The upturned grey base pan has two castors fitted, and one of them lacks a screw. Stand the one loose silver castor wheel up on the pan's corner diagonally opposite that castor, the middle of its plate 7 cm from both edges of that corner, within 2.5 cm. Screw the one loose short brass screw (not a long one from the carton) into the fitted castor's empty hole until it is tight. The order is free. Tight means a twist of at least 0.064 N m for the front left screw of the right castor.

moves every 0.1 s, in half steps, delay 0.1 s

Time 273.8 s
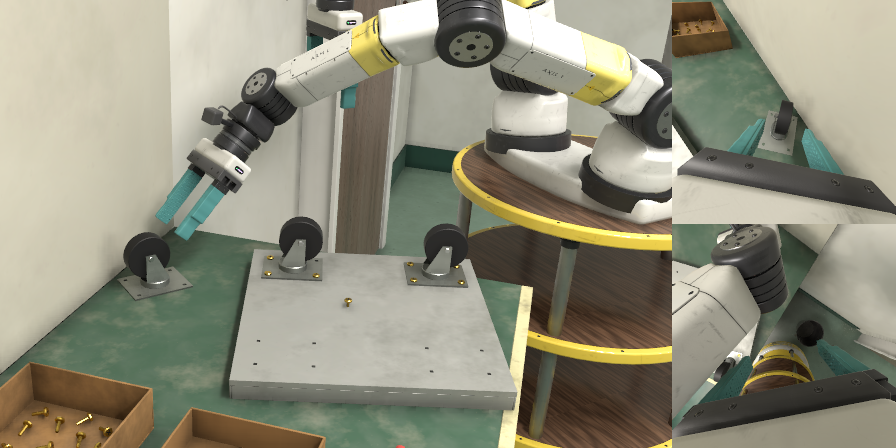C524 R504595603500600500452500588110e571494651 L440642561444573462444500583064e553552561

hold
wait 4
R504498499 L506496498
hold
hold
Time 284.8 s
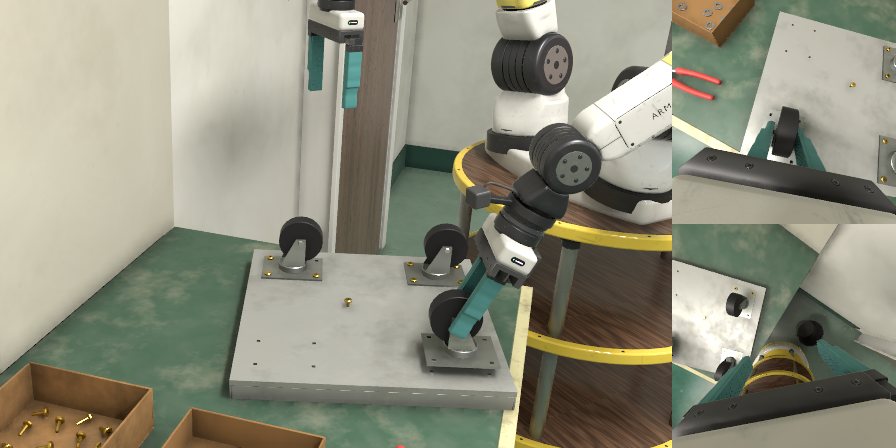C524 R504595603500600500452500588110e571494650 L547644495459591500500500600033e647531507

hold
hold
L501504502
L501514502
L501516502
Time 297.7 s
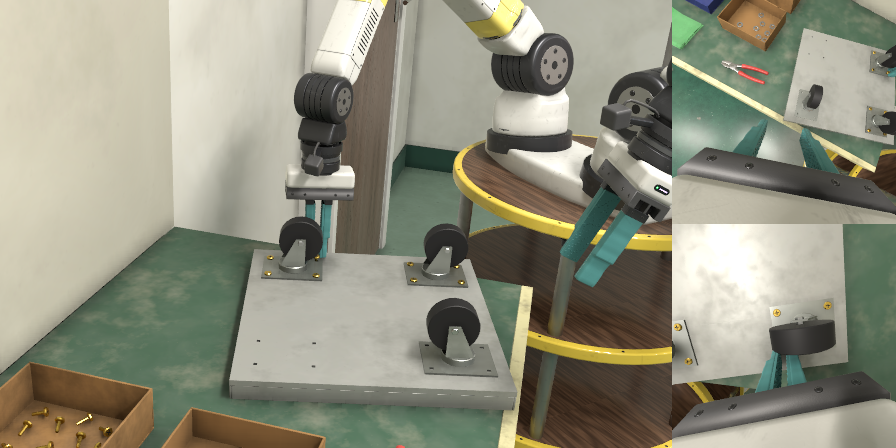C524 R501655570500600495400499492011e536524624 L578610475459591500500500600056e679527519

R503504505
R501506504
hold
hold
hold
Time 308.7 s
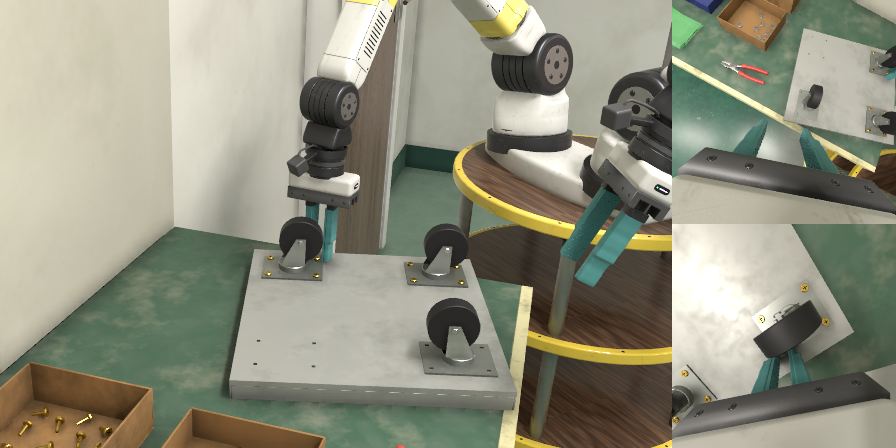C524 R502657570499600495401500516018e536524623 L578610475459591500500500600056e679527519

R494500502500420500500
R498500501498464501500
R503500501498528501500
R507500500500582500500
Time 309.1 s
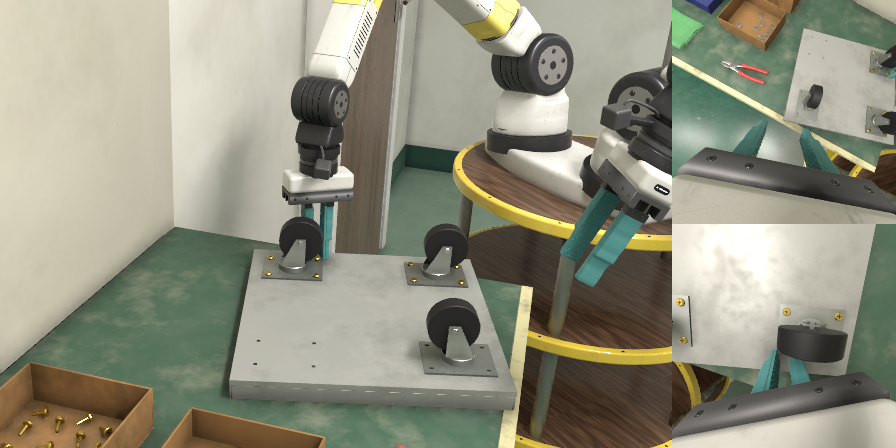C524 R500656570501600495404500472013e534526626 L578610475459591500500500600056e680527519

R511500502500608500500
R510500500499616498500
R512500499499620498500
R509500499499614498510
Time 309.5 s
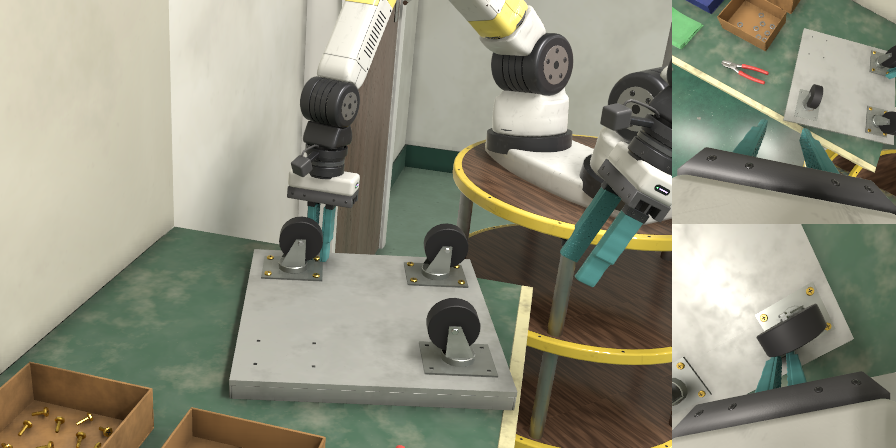C524 R502656569497600495413500549011e542522616 L578610475459591500500500600056e679527519

R506500498499580498507
R504500499499544498500
R504500502500520500500
hold
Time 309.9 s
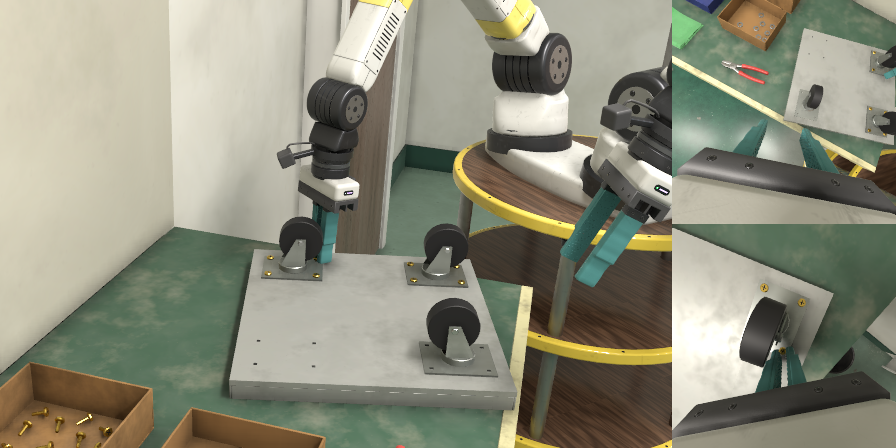C524 R503657569495600497449500586018e547521611 L578610475459591500500500600056e679527519

R501500502
hold
hold
hold
R499490503500476500500
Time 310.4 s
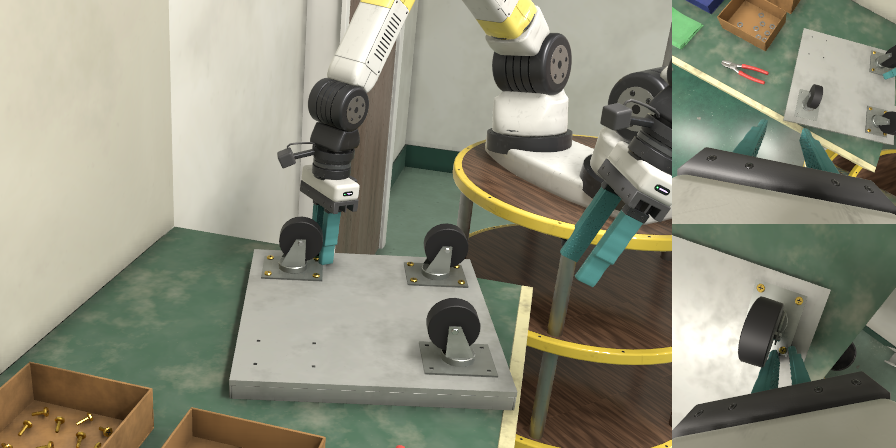C524 R503657569495600497450500586018e547521611 L578610475459591500500500600056e679527519

R496480505500450500482
R493486507500426500500
R495498506500408500500
R495502506500400500500
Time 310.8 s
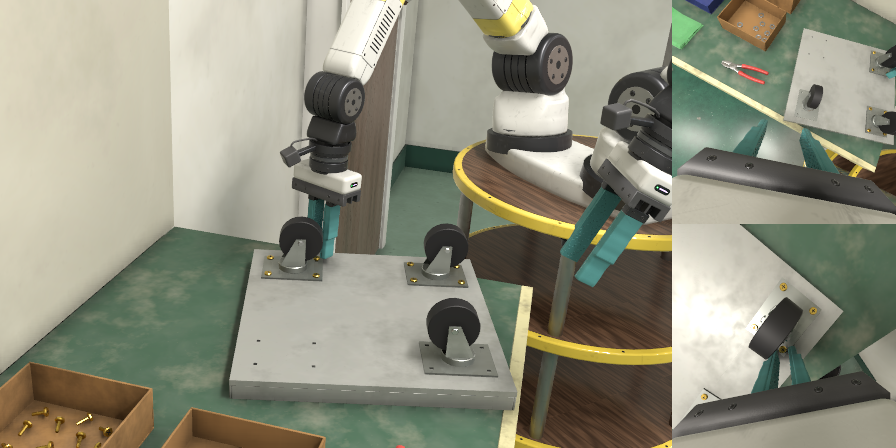C524 R502654569497600495413500549008e542521618 L578610475459591500500500600056e679527519

R493500505500400500500
R495498503500400500500
R494500502500410500500
R498514501500466500500
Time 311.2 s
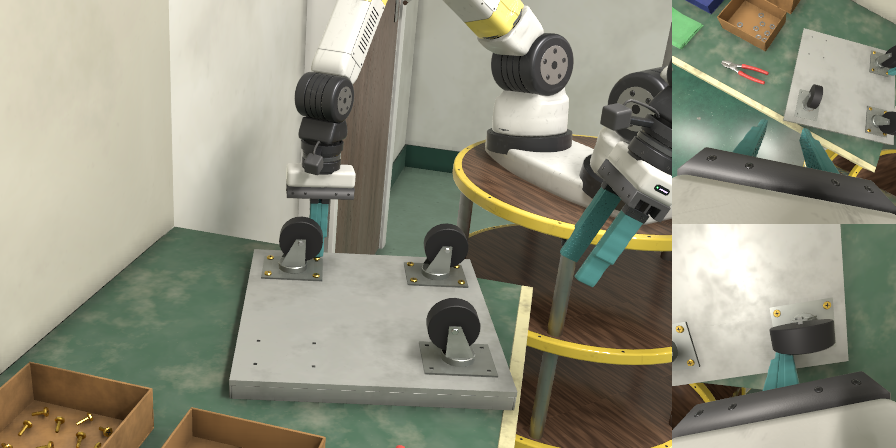C524 R500655570501600495402500478000e534525626 L578610475459591500500500600056e680527519

R504526502500530500500
R508526502499578498500
R510528500499608498500
R512528499500620500500
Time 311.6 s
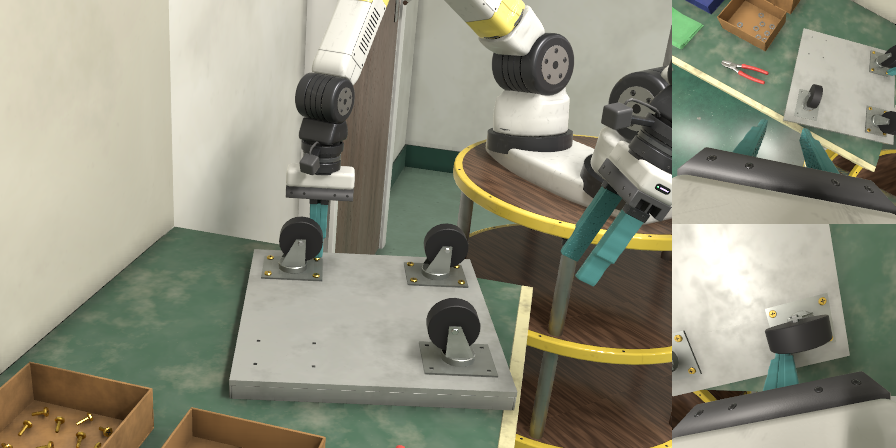C524 R501655570498600494403500524000e538523622 L578610475459591500500500600056e679527519

R511524498500616500500
R508512497499596498500
R505498497499564498500
R503496501500490500500
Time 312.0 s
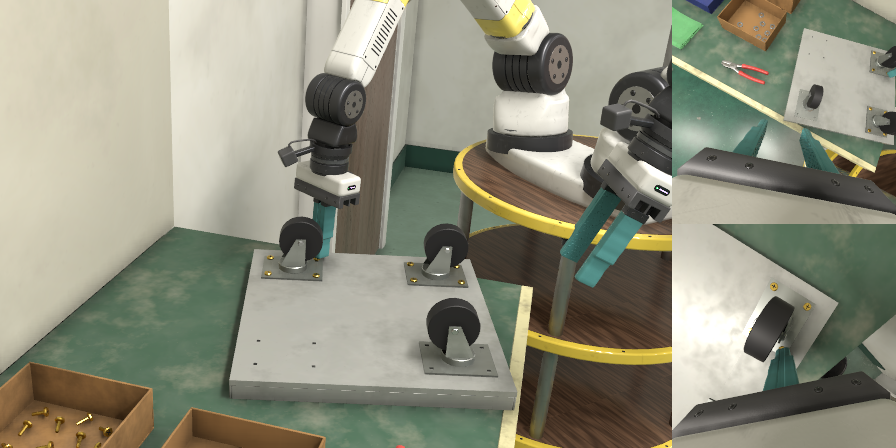C524 R502655569496600497440500580000e546520613 L578611475459591500500500600056e679527519

R499496506500422500500
R494496509500390500500
R492498506500384500500
R492498503500382500500
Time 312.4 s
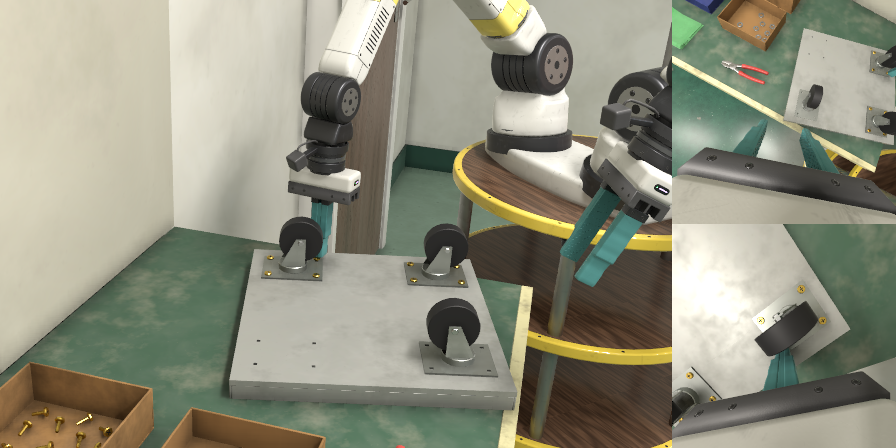C524 R501655569499600495402500520000e538522622 L578610475459591500500500600056e679527519

R494500502500394500500
R498514504498458501500
R502526503497528499500
R507526503499578498500
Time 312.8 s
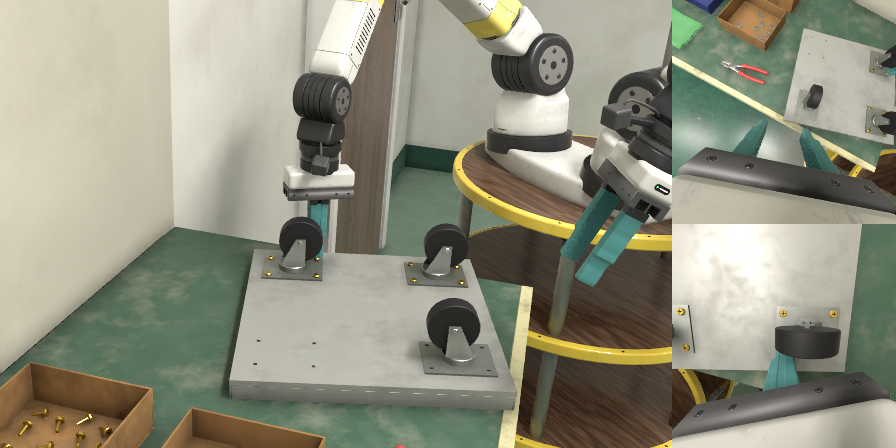C524 R500655569500600494401499486000e535524626 L578610475459591500500500600056e679527519

R511528502502608499500
R510528500502620499500
R509524499501618497500
R509512499499596498500
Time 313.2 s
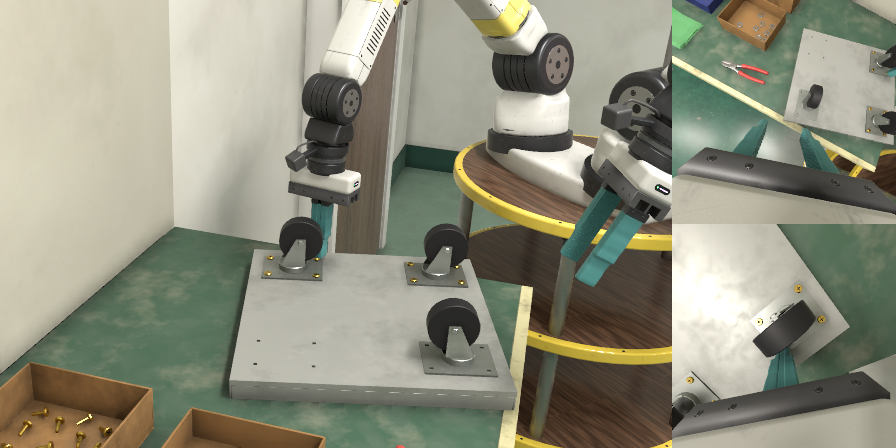C524 R502655569496600495422500563000e543521616 L578610475459591500500500600056e679527519

R506498498500562500517
R502496503500492500500
R499496506500430500500
R496496508500440500500
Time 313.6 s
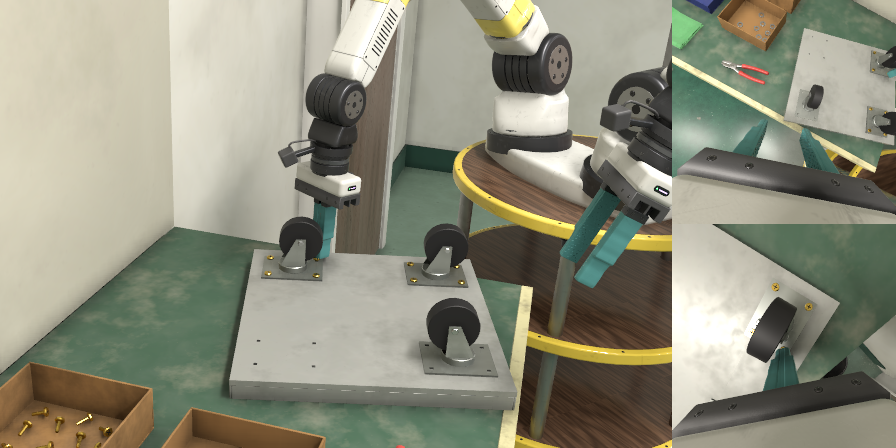C524 R502655569496600496421500562000e544521616 L578610475459591500500500600056e679527519

R499496503500478500500
hold
hold
hold
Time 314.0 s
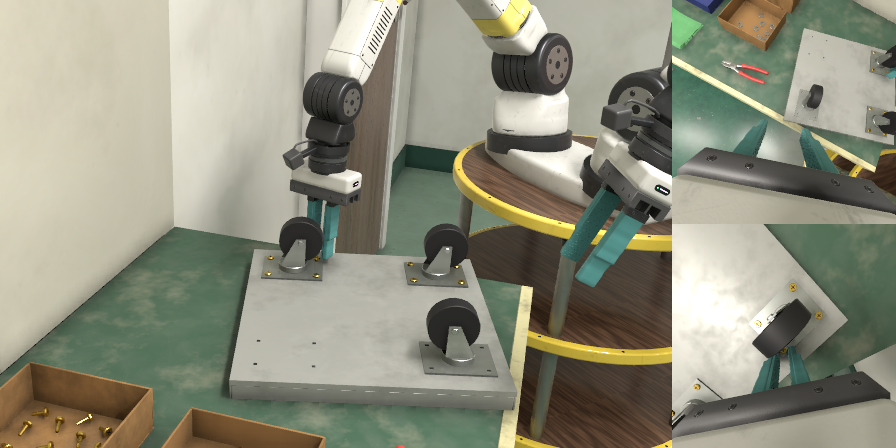C524 R502654569497600496416500554017e543521617 L578610475459591500500500600056e680527519

hold
R498500504500450500483
R495500503500400500500
R492500506499384498500
R492500503500396500500
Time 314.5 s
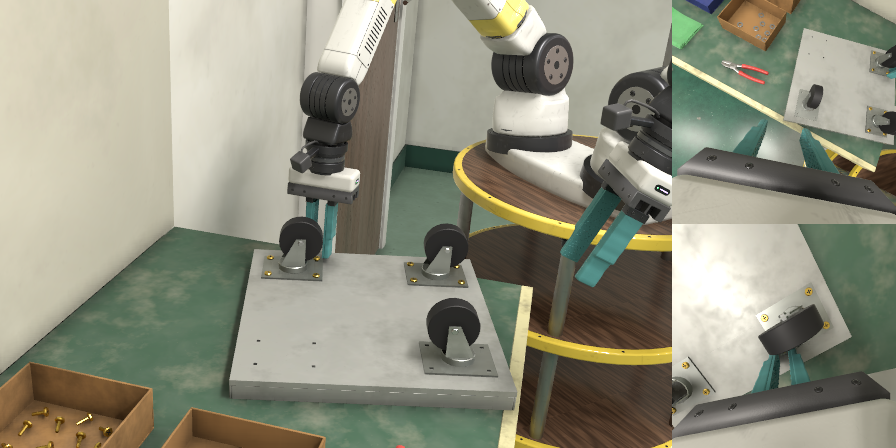C524 R501655569499600495402500520013e539522621 L578610475459591500500500600056e679527519

R497512502498456501500
R506526501498526501500
R508526502500578500500
R510528500501608497500
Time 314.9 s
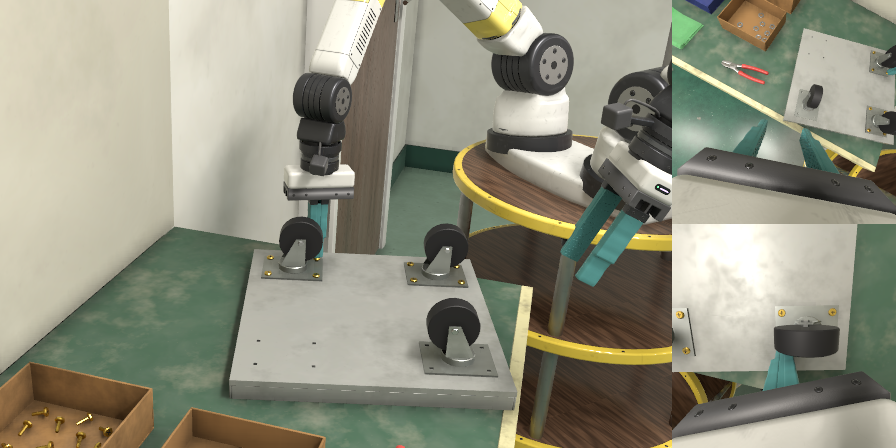C524 R500655570500600494401499486000e535524625 L578610475459591500500500600056e679527519

R512526499501620497500
R511524498499618498500
R508512497500596500500
R506498498500562500500
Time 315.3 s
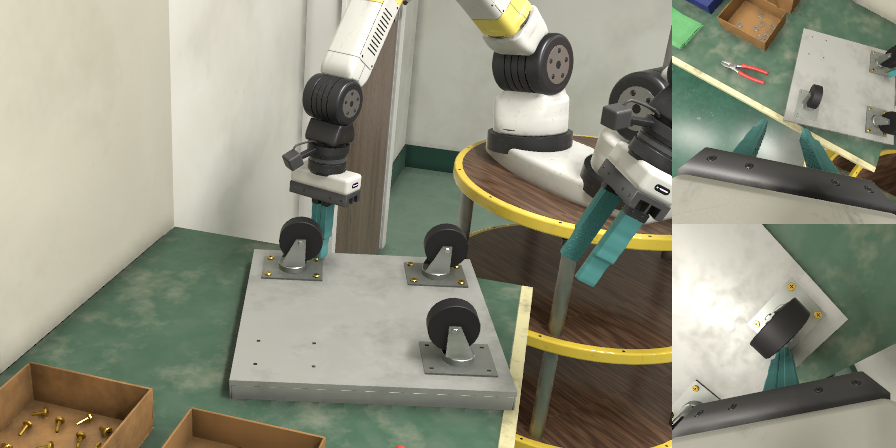C524 R502655569496600496428500569000e545521614 L578610475459591500500500600056e679527519

R501496502499490498500
R497496507499422498500
R494496509500392500500
R495498506498384501500
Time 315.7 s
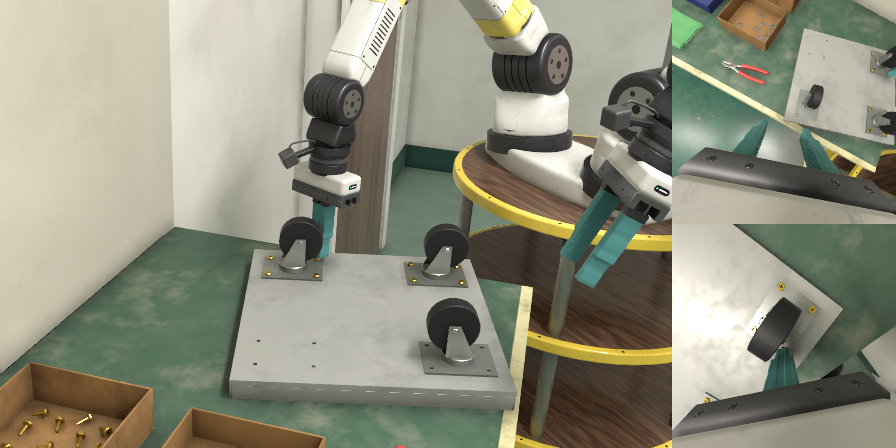C524 R502655569497600496414500551000e541521619 L578610475459591500500500600056e679527519

R492498503498382501500
R492500503500394500500
R498514501500458500500
R504526502500528500500
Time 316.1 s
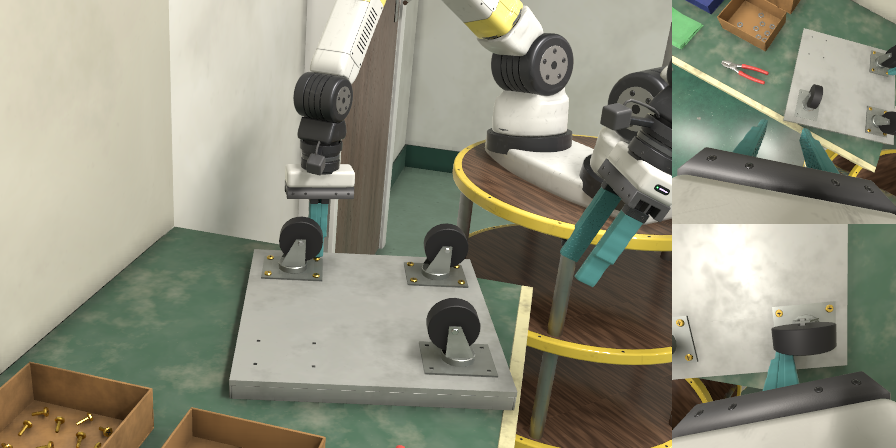C524 R500655570501600495403500475000e534525626 L578610475459591500500500600056e680527519

R508526502500578500500
R510528500499608498500
R512528499499620498500
R511524498501618497500
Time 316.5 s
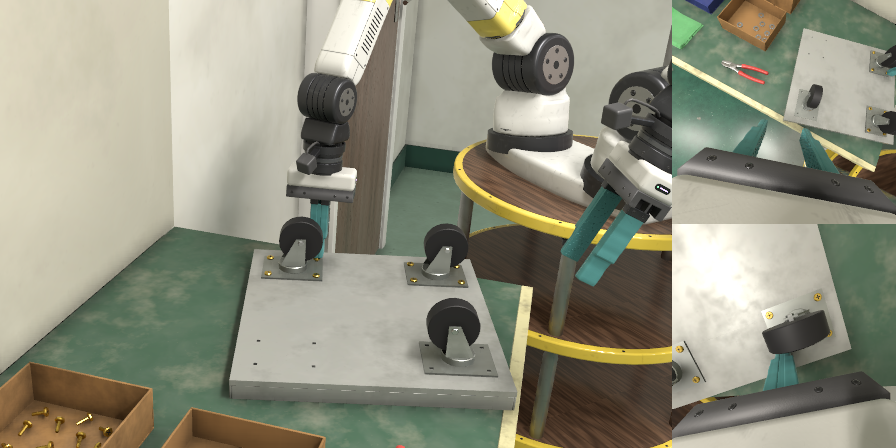C524 R501655570498600494406500535000e541522619 L578610475459591500500500600056e679527519

R508512497502596499500
R506498498500562500500
R501496502500490500500
R497496507500422500500
